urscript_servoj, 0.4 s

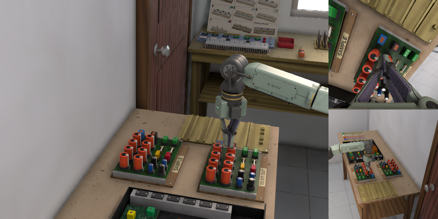R joints -29 104 83 81 77 99 48, 784 -126 86, 0 0 -100, -98 21 0, 0. Torso joints 567. Base. Camera 1544 940 809, -40 -81 -43, -90 44 3
servoj([-0.5113, 1.8097, 1.4439, 1.4156, 1.3467, 1.7278, 0.8437])
rq_move(255)
set_torso([0.567])
set_base([0.000, 0.000, 0.0000])

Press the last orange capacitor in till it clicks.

servoj([-0.4305, 1.7928, 1.4784, 1.3081, 1.3756, 1.7136, 0.8796])
set_base([0.000, 0.000, 0.0005])
